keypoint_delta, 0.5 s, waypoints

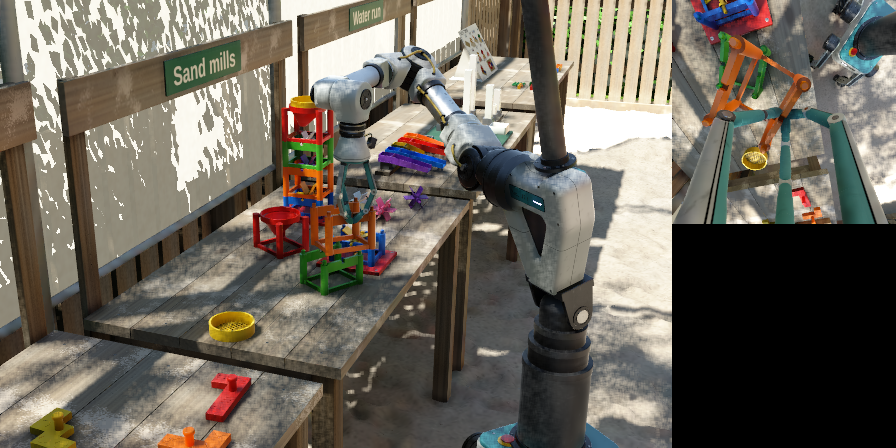R 37 688 1932, 0 100 -2, 40 -1 -92, 3, tips 0 -10 198, 4 6 197, -4 6 197. Base. Camera 903, 0 34 94, 100 0 0

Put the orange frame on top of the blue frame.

R505482613509500530490500477t500524489i476482486m524483486 B500500500
